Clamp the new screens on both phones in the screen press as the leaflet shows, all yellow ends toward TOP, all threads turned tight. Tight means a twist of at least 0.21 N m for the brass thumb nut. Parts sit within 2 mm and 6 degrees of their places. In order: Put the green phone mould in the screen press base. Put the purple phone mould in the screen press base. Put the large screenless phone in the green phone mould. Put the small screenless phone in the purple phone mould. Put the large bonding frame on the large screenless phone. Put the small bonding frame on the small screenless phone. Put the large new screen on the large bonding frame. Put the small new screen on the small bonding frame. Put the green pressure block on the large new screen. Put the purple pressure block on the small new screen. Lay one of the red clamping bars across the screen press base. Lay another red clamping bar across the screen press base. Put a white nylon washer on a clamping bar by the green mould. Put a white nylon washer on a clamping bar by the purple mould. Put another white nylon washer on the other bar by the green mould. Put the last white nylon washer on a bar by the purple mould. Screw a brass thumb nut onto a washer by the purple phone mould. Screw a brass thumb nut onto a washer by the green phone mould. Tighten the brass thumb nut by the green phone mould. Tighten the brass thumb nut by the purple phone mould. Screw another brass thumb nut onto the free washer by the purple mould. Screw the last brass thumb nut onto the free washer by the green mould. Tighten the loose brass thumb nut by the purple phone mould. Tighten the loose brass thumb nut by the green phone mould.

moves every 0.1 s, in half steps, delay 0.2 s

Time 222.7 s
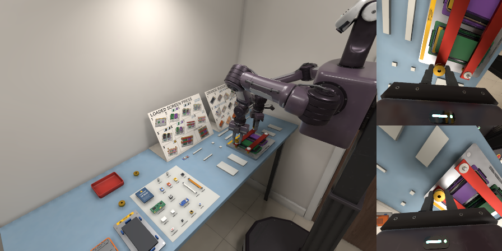C530 R611674541501600500483500401027e679580547 L572674502500600500571500430029e550557448

R498498498500604500500 L500498498500604498500e502506502
R498498498500590500500 L500498498500590500500
R498498498500570500511 L500498498500568500510
R498498498500538500500 L500498498500538500500
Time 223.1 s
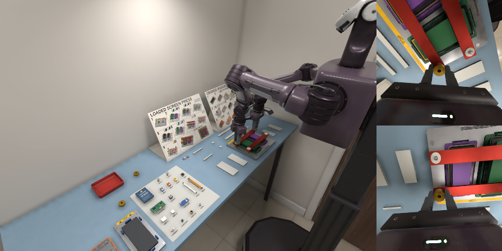C530 R611674541501600500424500435027e679580547 L572674502500600500510500401029e550557448

hold
hold
hold
hold
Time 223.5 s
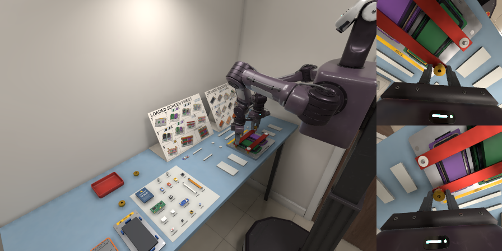C530 R610674541500600500410500455038e680582547 L572674502500600500486500401039e551554449

R502498496500496500500 L500498496500496500500
R502498496500472500500e494492501 L500498496500472500500
R500498498500444500500 L500498496500444500500
R498498498502418500500 L500500498500420500500
